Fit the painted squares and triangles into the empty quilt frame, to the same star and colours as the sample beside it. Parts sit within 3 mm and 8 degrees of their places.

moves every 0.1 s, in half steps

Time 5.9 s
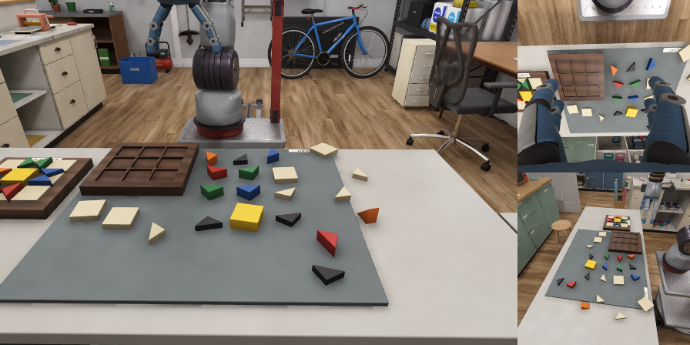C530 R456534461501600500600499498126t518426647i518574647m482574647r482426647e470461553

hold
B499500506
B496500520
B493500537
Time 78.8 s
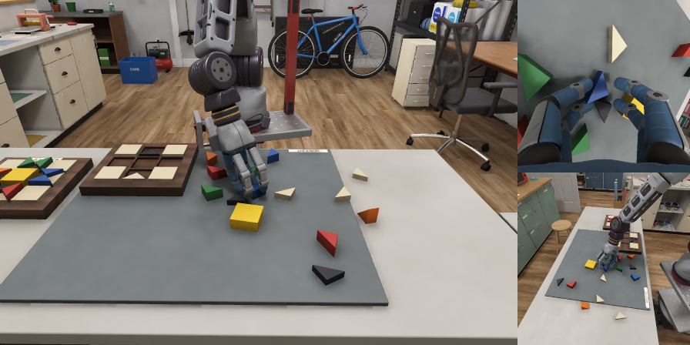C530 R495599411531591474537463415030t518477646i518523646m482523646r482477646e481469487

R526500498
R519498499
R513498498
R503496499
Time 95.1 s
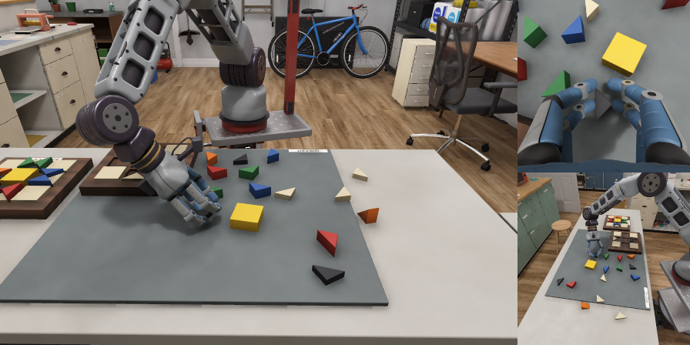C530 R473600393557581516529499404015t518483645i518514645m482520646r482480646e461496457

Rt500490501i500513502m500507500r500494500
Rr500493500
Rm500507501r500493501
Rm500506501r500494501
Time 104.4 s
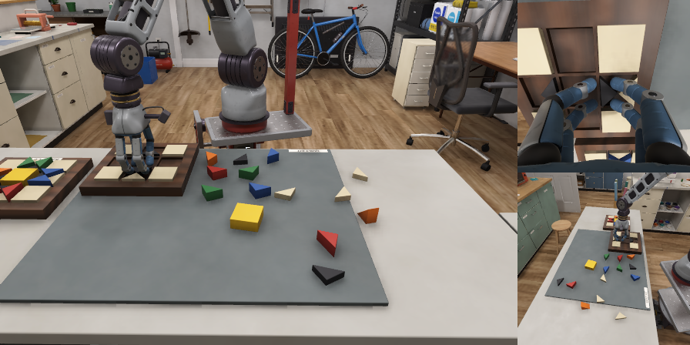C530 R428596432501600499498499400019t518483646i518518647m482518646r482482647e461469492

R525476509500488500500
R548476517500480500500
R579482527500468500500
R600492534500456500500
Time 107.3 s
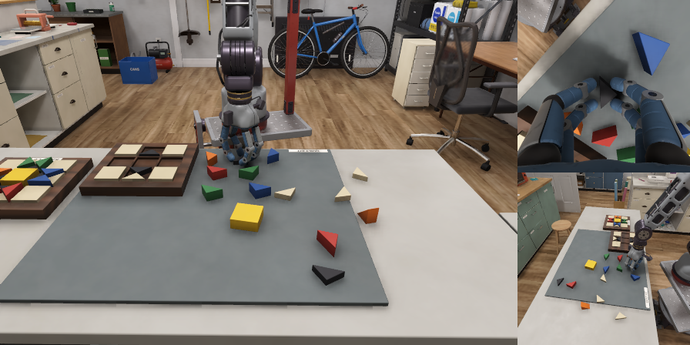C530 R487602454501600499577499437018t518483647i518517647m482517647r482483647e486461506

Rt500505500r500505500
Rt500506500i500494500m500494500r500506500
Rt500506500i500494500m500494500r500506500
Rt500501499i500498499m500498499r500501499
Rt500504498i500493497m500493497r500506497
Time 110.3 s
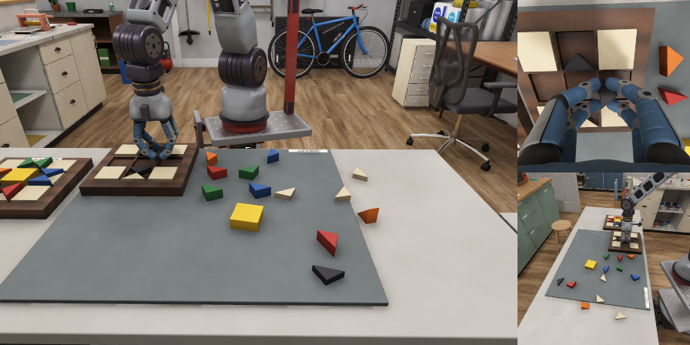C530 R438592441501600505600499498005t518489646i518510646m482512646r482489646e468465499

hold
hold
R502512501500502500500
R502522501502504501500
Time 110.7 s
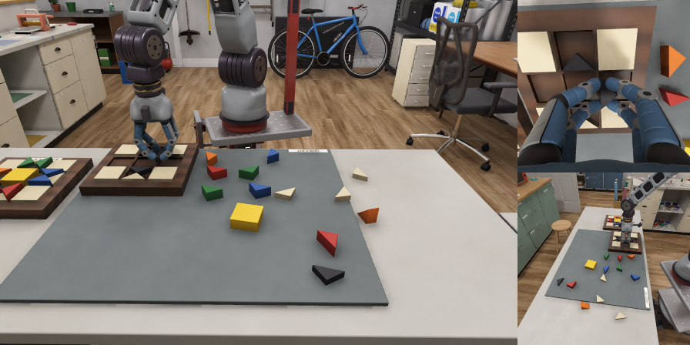C530 R438594441501600505600500497005t518489646i518510646m482512646r482489646e468465499

R500522500
R500514500
R498508499498500499500
R498504499496500500500
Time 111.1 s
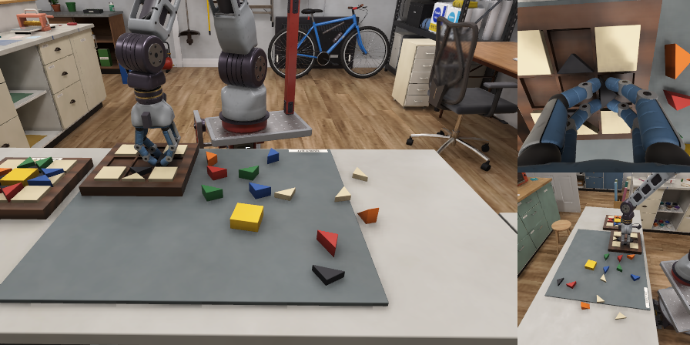C530 R437596441501600505600500496005t518489646i518510646m482512646r482489646e467466497

R498502499493500501500
R499502502491500500500
R498502504493500501500
Rt500507497i500491496m500491496r500509496
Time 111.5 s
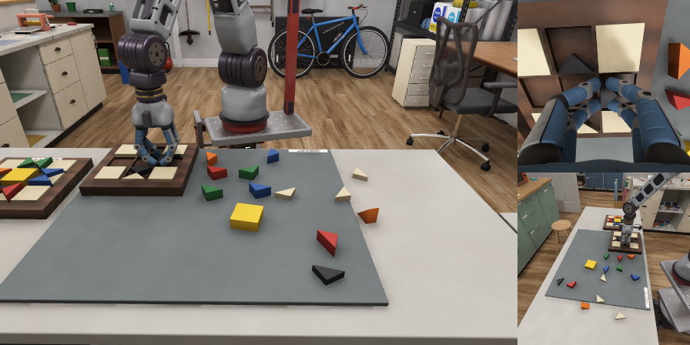C530 R437597441500600500600500496005t518489646i518510646m482512646r482489646e467465499

Rt500502499i500497499m500497499r500503499
Rt500499500i500501500m500501500r500499500
hold
Rt500499500r500499500
Ri500501500m500501500
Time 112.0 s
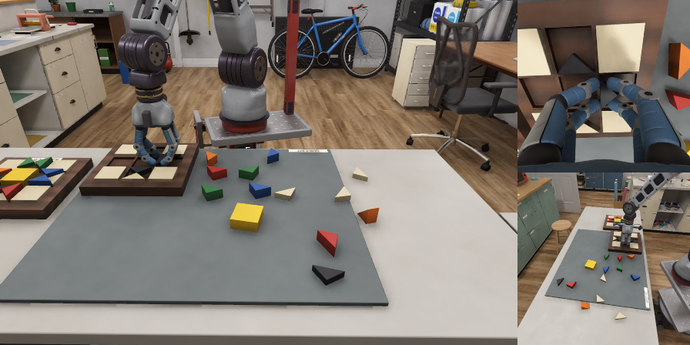C530 R437597441500600500600500496009t518487647i518512647m482514647r482487646e467465499

Rt500497500i500503500m500503500r500497500
Rt500495500i500506500m500505500r500495500
Rr500496500
Rm500502500
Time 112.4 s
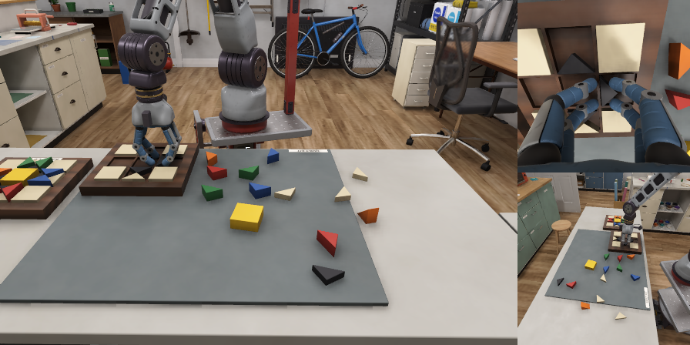C530 R437597441500600500600500496018t518483647i518517647m482517647r482483646e467465499

hold
hold
R502490501
R507482499
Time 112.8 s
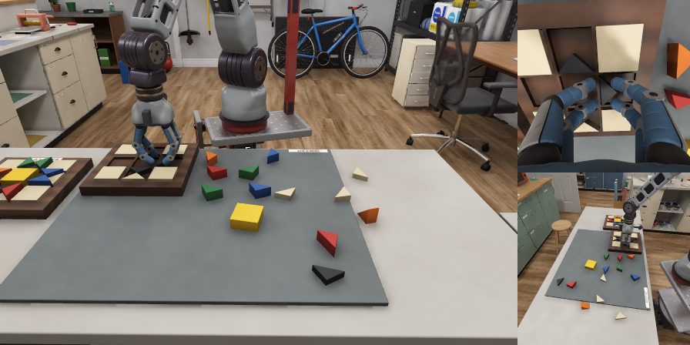C530 R437595442500600500600500496020t518482647i518518647m482518647r482482647e467465499

R528476499500498500500
R556476498500496500500
R589482496500494500500
R615492494500492500500
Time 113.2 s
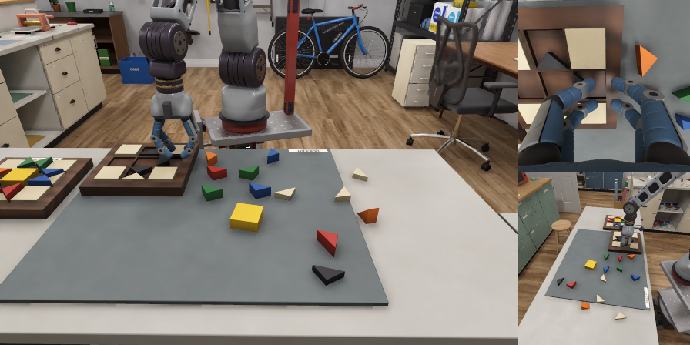C530 R452591441500600500600500499020t518482647i518518647m482518647r482482647e474462504

R626498494501492498500
R630500496499492497500
R631500494499490497500
R631498494498490499500
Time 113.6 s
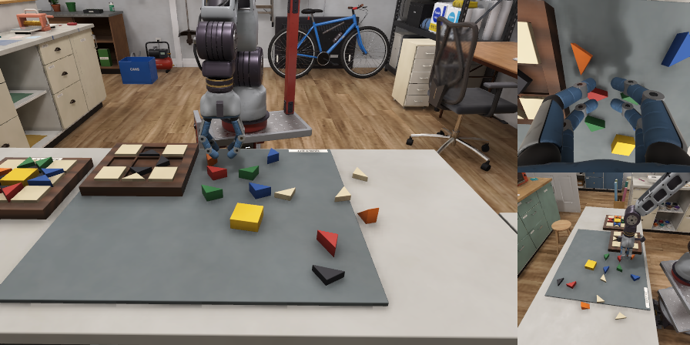C530 R481591440500600500600500506020t518482647i518518647m482518647r482482647e483461506

R631500494501492498500
R631500494501492498500
R632502492499490497500
R632500492499490497500
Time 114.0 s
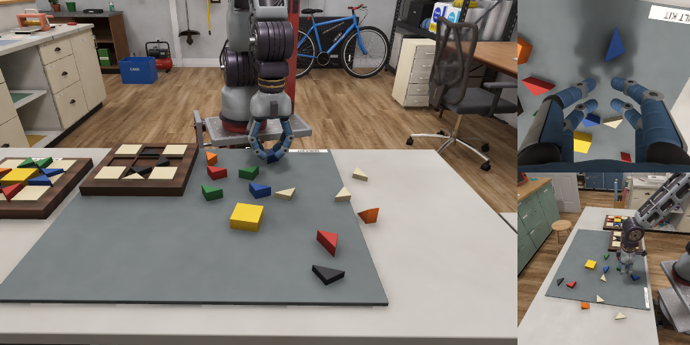C530 R509591440500600500599500513020t518482647i518518647m482518647r482482647e492461505

R631502494499492497500
R631502494499492497500
R631500494501490498500
R632500492501490498500
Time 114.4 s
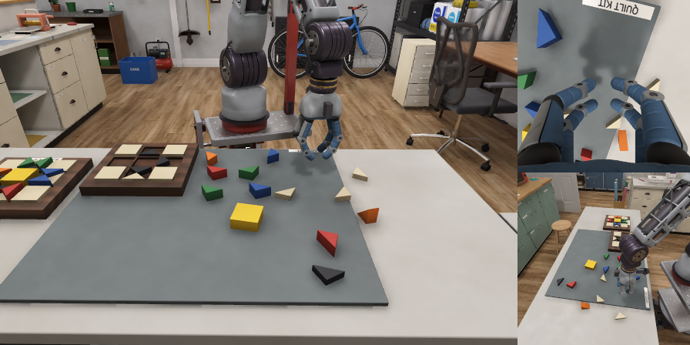C530 R537591439500600500598500520020t518482647i518518647m482518647r482482647e503464501

R626504494499492497500
R615508494499492497500
R590514494
R564520496500496500500
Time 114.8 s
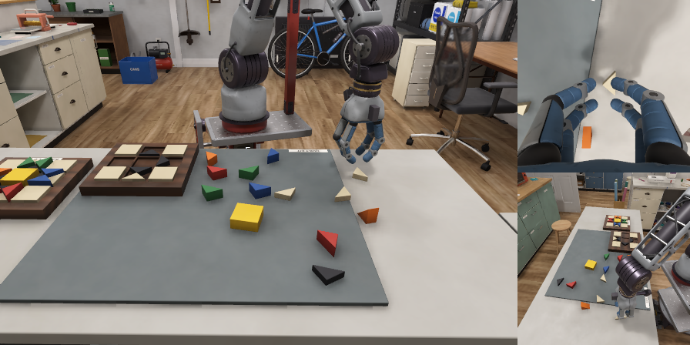C530 R560593438500600500597500524020t518482647i518518647m482518647r482482647e515469496

R535518499
R514514499
R503506499
hold
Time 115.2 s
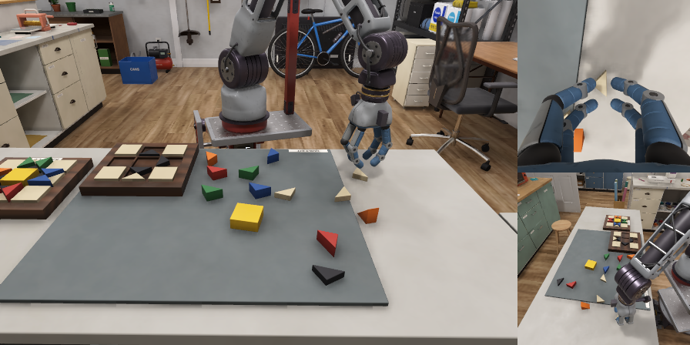C530 R563596438500600500597500525020t518482647i518518647m482518647r482482647e519471494

R500500500
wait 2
R500518500501498498500
R500536500
R500540500
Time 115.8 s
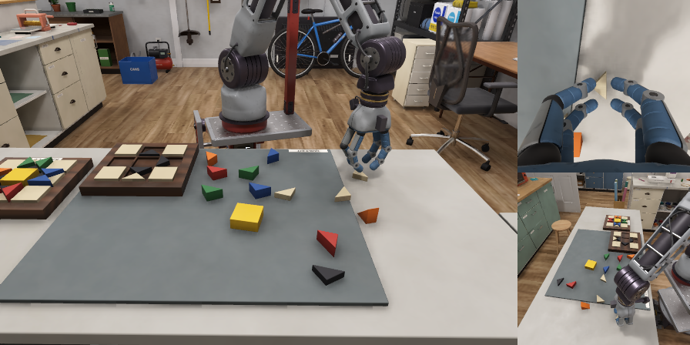C530 R563600438501600500597499526020t518482647i518518647m482518647r482482647e520472492

R499532502
R499522502
R500512500
hold
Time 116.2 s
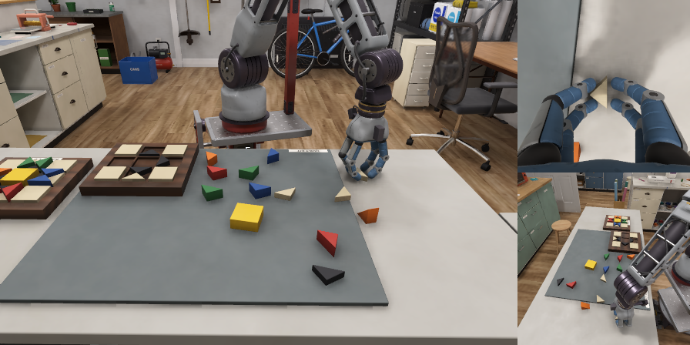C530 R563605438501600500597499526020t518482647i518518647m482518647r482482647e522474490

hold
Rt500502500i500498500m500498500r500502500
Rt500505500i500495500m500495500r500505500
Rt500505500m500495500
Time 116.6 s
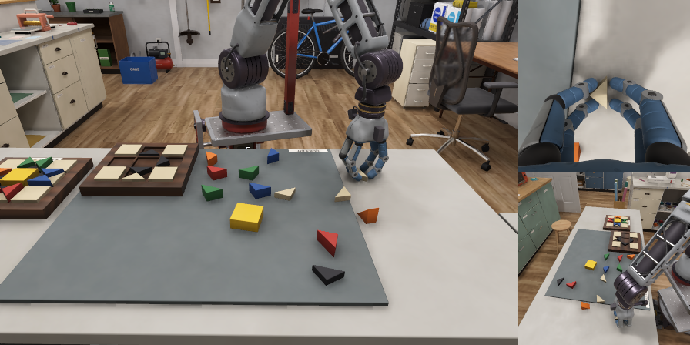C530 R563605438501600500597499526015t518485647i518516647m482515647r482485647e522474489

Rt500505500i500495500m500495500r500505500
Rt500505500i500495500m500495500r500505500
Rt500503500i500495500m500494500r500505500
Rt500503499i500495498m500495498r500504498
Rt500506496i500490495m500490495r500509495
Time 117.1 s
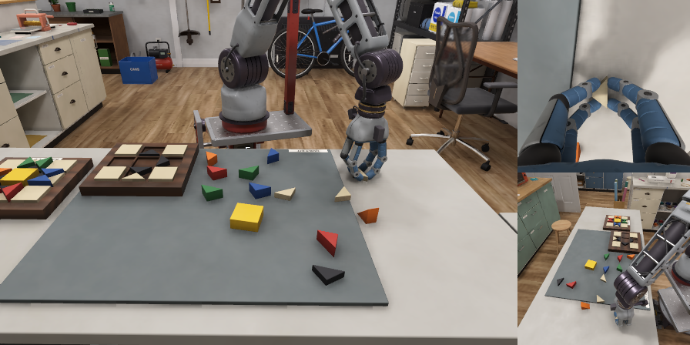C530 R563605438501600500597499526008t519488647i518512647m482512647r482488647e522474490

Rt500509495i500486493m500486493r500513493
Ri500488494m500488494
Ri500489495
Rr500512495
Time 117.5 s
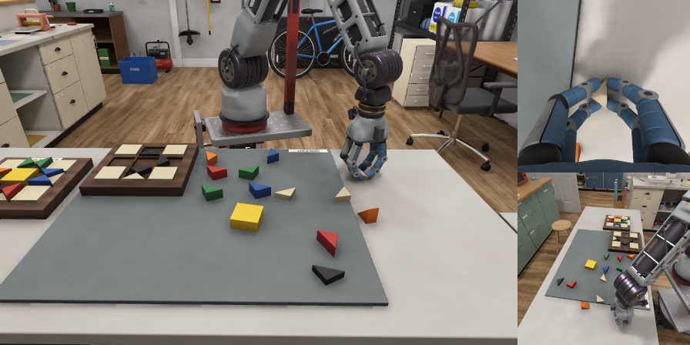C530 R563605438501600500597499526006t519489646i518511646m482511646r482489646e522474490

hold
R500498500
R491488500
R477474501
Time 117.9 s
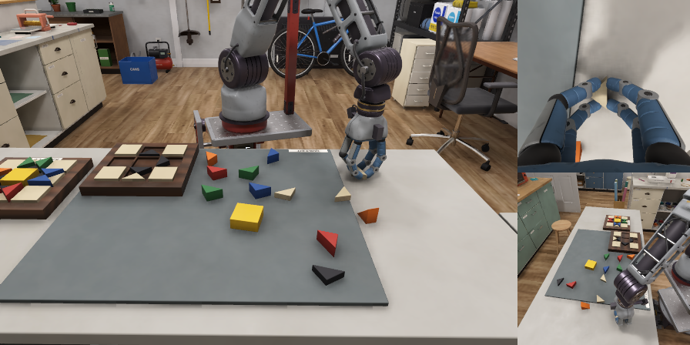C530 R562603438501600500597499526006t519489646i518511646m482511646r482489646e521474490

R444458502500504500500
R412448502502506501500
R388448505502508501500
R378456506502508501500
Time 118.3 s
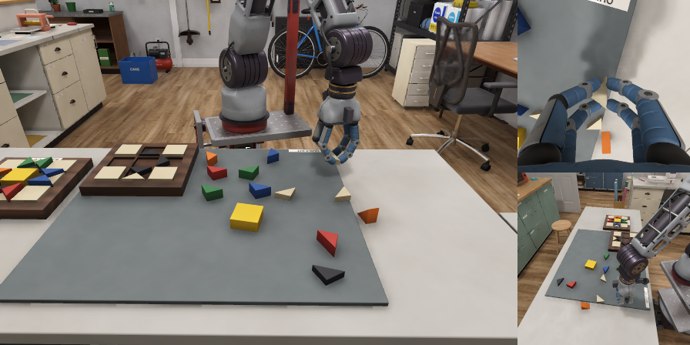C530 R542592439501600501598499521005t519489646i518511646m482511646r482489646e509467497

R374474506502510501500
R375490504502510501500
R375498504504508502500
R375500504504508502500
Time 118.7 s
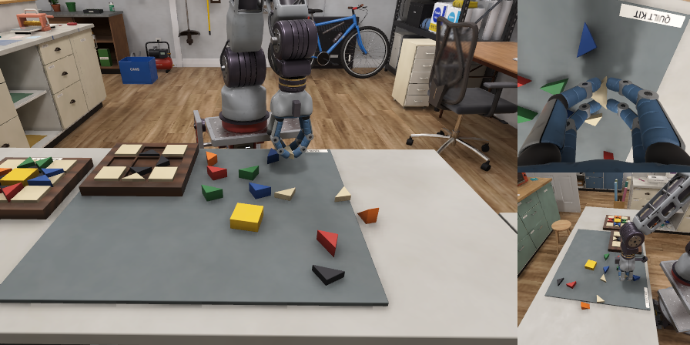C530 R514590440502600502599498515005t519489646i518511646m482510646r482489646e496462503

R374502506502510501500
R372500505502510501500
R373500503503508504500
R375502504503508504500
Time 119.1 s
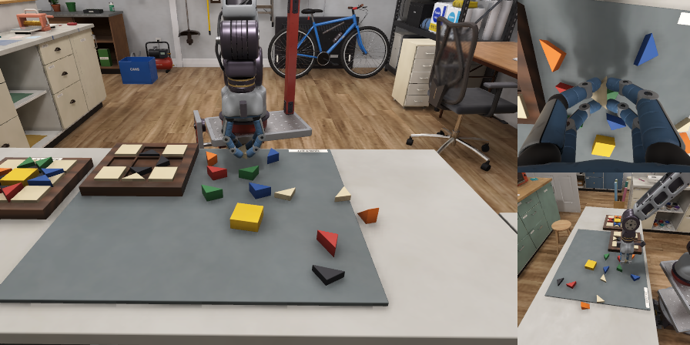C530 R487590440502600504600498508005t519489646i518511646m482510646r482489646e487461505

R375502504503510504500
R375500504504510502500
R379500505502508501500
R387502502501508503500
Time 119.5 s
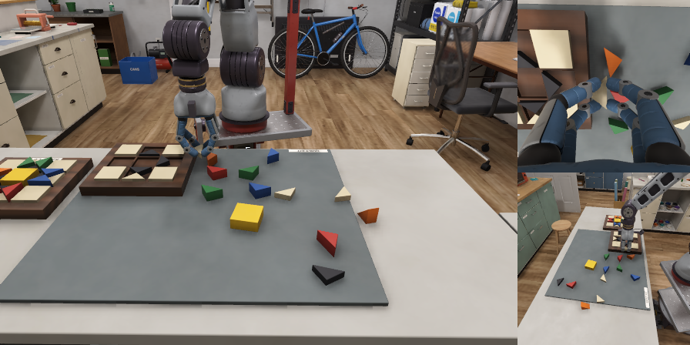C530 R460590441502600505600498501005t519489646i518511646m482510646r482489646e478462504

R412506502501506503500
R438508500501504503500
R466510500t498507497i501489496m501489496r501512495
R485508499i501489496m501489496r501512495
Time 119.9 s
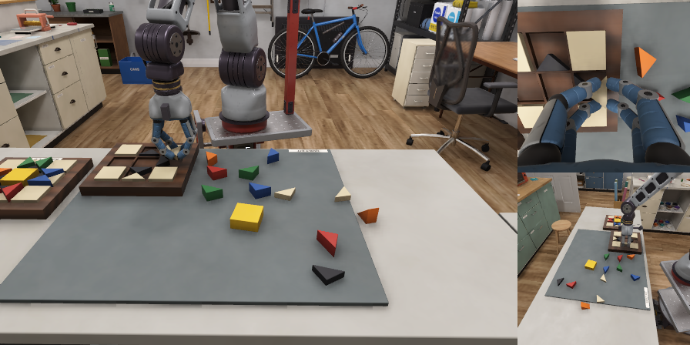C530 R448592441501600505600499498006t519489646i518511646m482511646r482489646e473463501

Ri501489496m501489496r501512495
Ri501489495m501489495r501512495
Ri501489495m501489495r501512495
R500500500i501489495m501489495r501512495
Ri501489495m501489495r501512495
Ri501489495m501489495r501512495
Ri501489495m501489495r501512495
Ri501489495m501489495r501512494
R500502500i501489496m501489496r501512495
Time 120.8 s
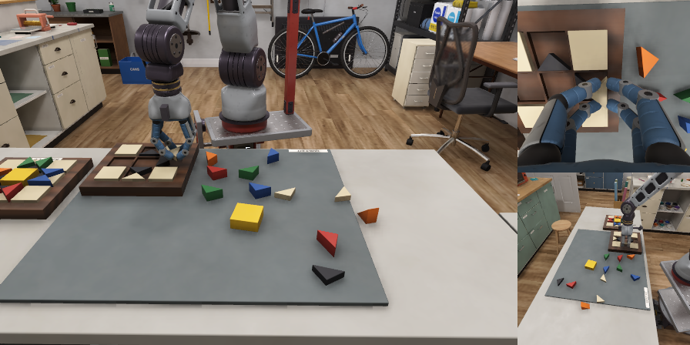C530 R448592441501600505600500498006t519489646i518511646m482511646r482489646e472464501

R500512500502502501500i502489496m502489496r501512495
R500522500i502489495m502489495r502512495
R500522500i502489495m502488495r502512495
R500514500i502489495m502488495r502512495
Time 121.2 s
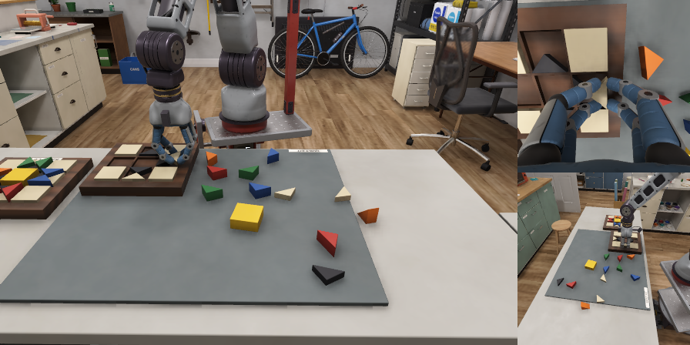C530 R448596441500600506600500497006t519489646i518511646m482511646r482489646e471465498

R500508500498500499500i502489495m502489495r502512495
R501504498496500500500i502489495m502489495r502512495
R503502499493500501500i502489495m502489495r502512495
R504502502493500501500i502489495m502489495r502512495
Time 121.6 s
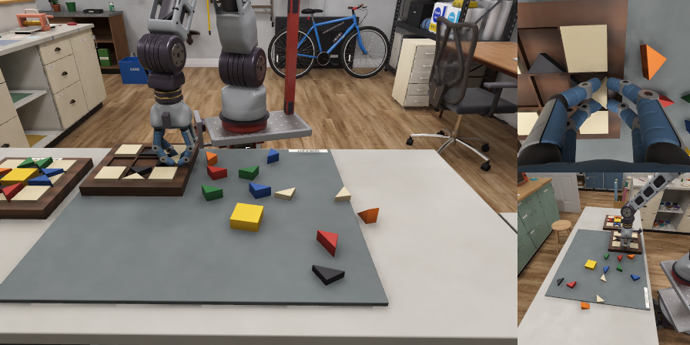C530 R448597441500600503600500497006t519489646i518511646m482511646r482489646e471465498

R501500503493500501500i502489495m502489495r502512495
R501500503t499505498i501492497m501491497r501509497
R502500501t500502499i500497499m500497499r500503499
Rt500499500i500501500m500501500r500499500
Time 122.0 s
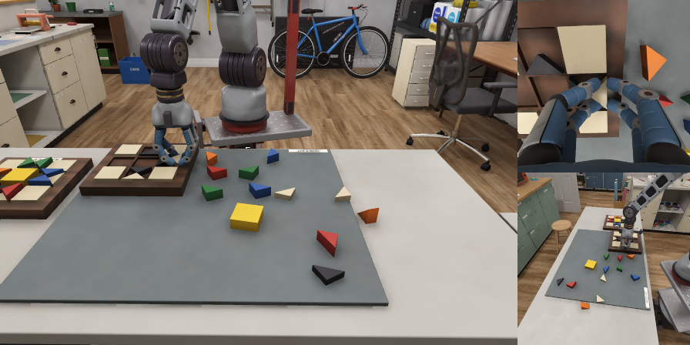C530 R449597441500600500600500497006t519489646i518511646m482511646r482489646e472464500

hold
Rt500499500i500501500m500501500
Ri500501500r500500499
Rt500497500i500503500m500503500r500498500
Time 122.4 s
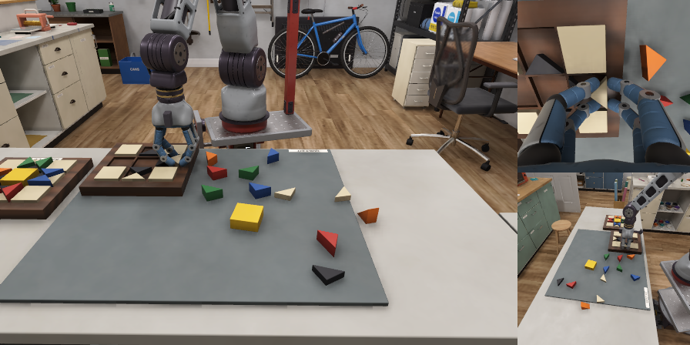C530 R449597441500600500600500497010t519487646i518513646m482513646r482487646e472464500

Rt499496500i500503500m500504500r500496500
Rr500496500
Rt500499500r500498500
Ri500501500
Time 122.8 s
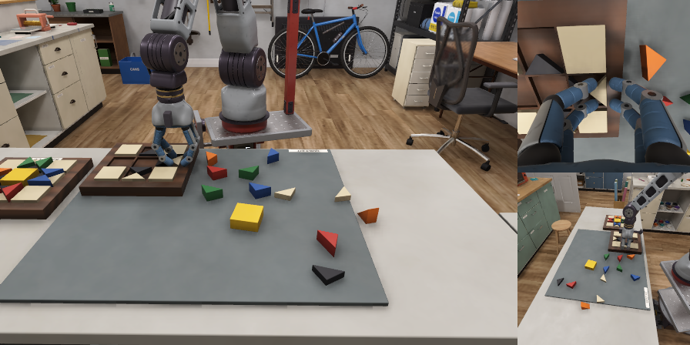C530 R449597441500600500600500497016t518483646i518516646m482516646r482483646e472464500

Rr500501500
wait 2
R501492498
R506482497500502500500
R527476488500514500500t500499500i500501500r500499500
R552474476500526500500m500501500
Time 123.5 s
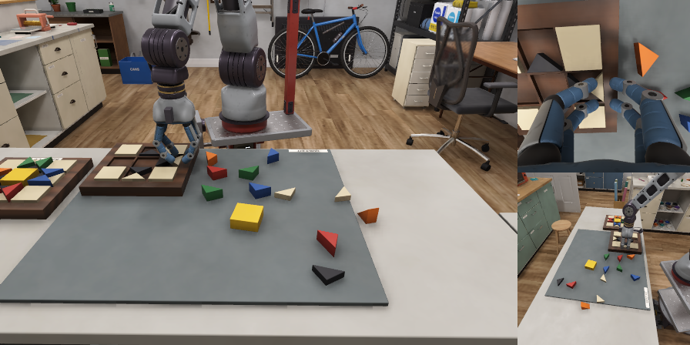C530 R451594440500600500600500493017t519484646i518516646m482517646r482484646e474463502

R582482463500542500500r500498500
R607492451500556500500i500501500r500498500
R620500447498562499500t500499500r500499500
R623500446498564499500r500499500
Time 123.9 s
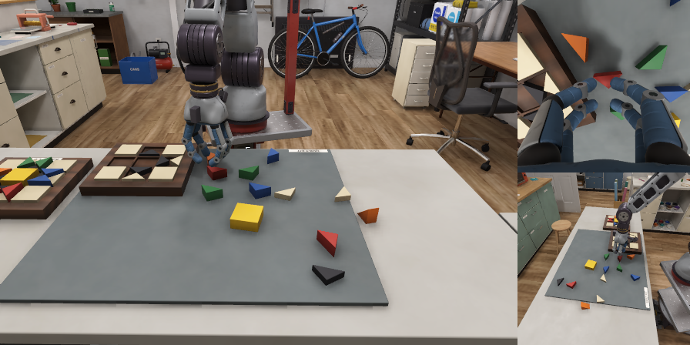C530 R473591431500600500590500456019t519483646i518518646m482517646r482482646e481463499

R624500445499564497500r500500501
R624502445499564497500
R618502446498562499500
R607502449498556499500
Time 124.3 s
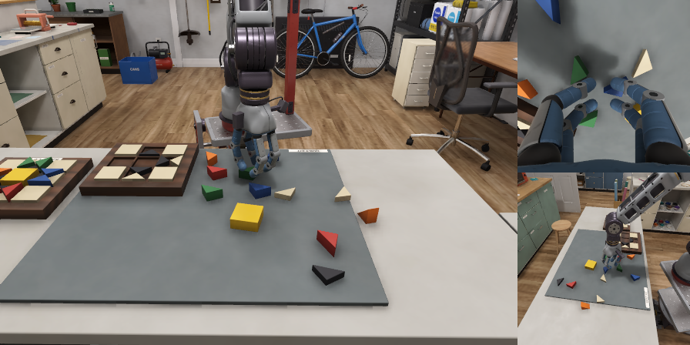C530 R500591419500600500560500420020t519482646i518518646m482518646r482482647e491467490

R586506460499544497500
R561510472499532497500
R534512484499518497500
R513508493498508499500
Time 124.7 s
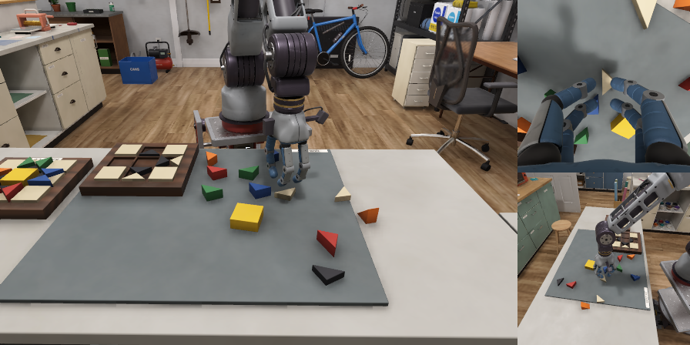C530 R514593413501600500538500408020t519482646i518518646m482518646r482482647e497470484

R503504499
hold
hold
hold
hold
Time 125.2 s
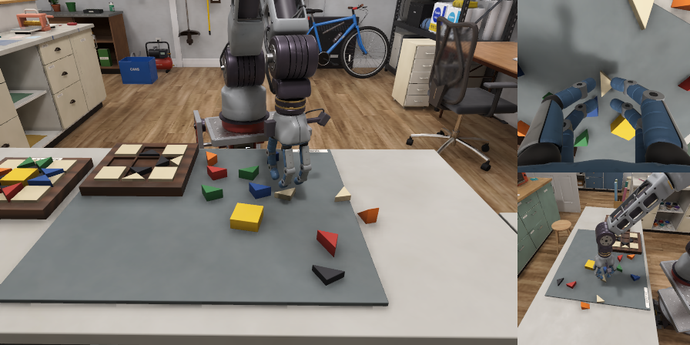C530 R514594413501600499537499407020t519482646i518518646m482518646r482482647e497471484

R500518500
R500534500500498500500
R500538500
R500530500500498500500
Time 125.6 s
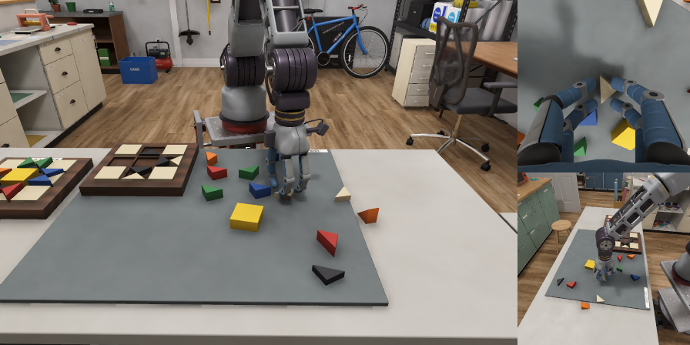C530 R514600413501600499538499408020t519482646i518518646m482518646r482482647e498473481

R502522501
R500512500
R500504500
hold
Ri500499500m500499500r500502499
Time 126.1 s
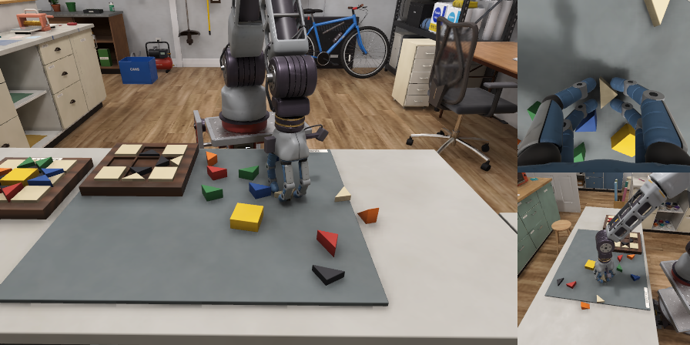C530 R514602413500600499539499408020t519482646i518518646m482518646r482482647e499474479

Rt499504500i500496500m500495500r500505499
Rr500505500
Ri500496500m500495500
Rt500504500i500496500m500495500r500504500
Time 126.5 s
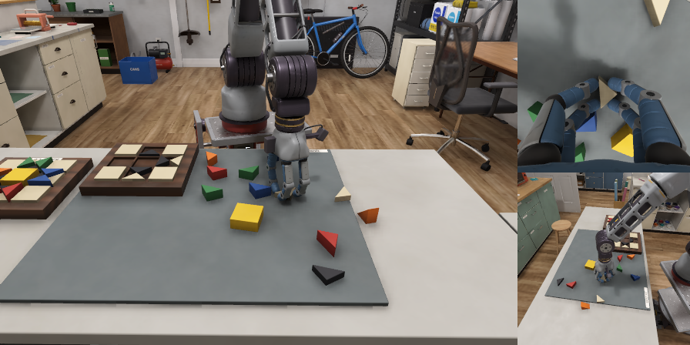C530 R514602413500600499539499408012t518486646i518514646m482513647r482487647e499474479

Ri500496500m500495500r500505500
Rt500499500i500499500m500500499r500501500
Rt500502499i500495498m500495498r500505498
Rt500506498i500491496m500490496r500510496
Rt500509496i500488494m500486494r500513494
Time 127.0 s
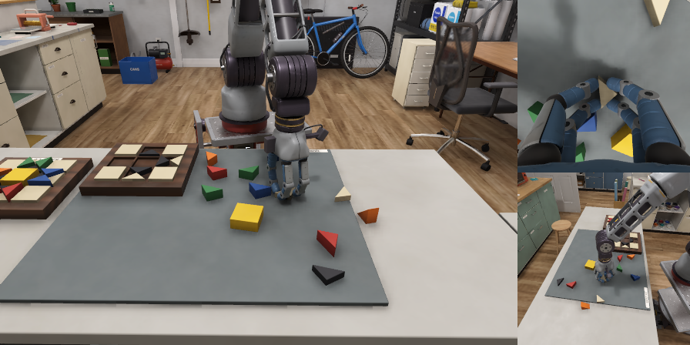C530 R514602413500600499539499408009t518487646i518512646m482511646r482488647e499474479

Ri500489495
Rm500488495
Rt500507497
hold
Ri500490496
R500498500
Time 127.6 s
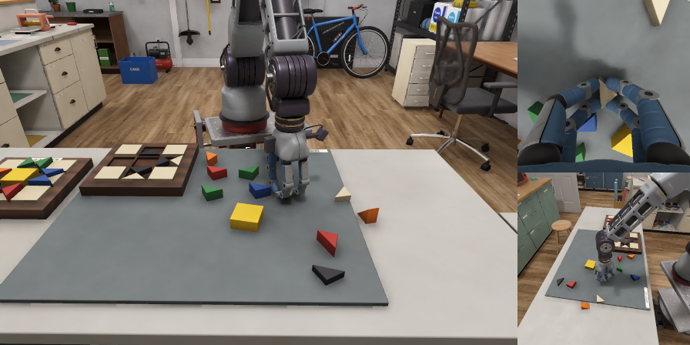C530 R514602413500600499539499408007t518488645i518511645m482510646r482489646e499474479

R500488500
R500474500
R500460500
R497454501
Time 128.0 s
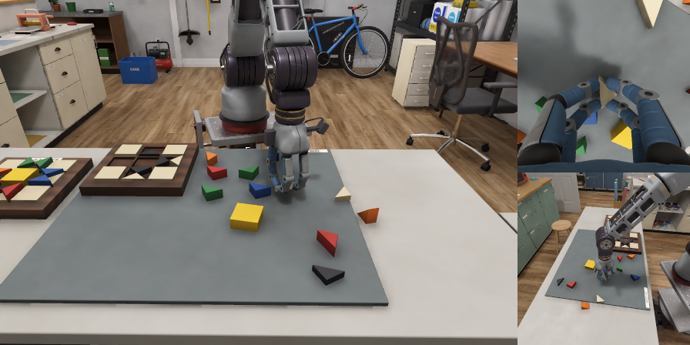C530 R514597413501600499539499408007t518488645i518511645m482510646r482489646e498472482

R485458507500502500500
R468468517501504498500
R442482535501508498500
R417494548501512498500
